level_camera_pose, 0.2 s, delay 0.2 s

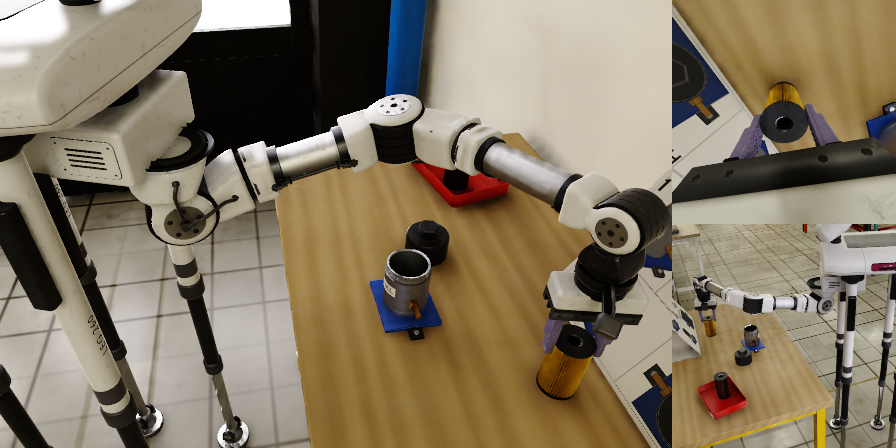R 337 600 469, 0 100 -1, -100 0 9, 57. Base. Camera 1535, 0 63 78, 100 0 0
R584650367500600499400500509057 B500500500

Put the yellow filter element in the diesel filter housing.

R584644367500600499400500510045
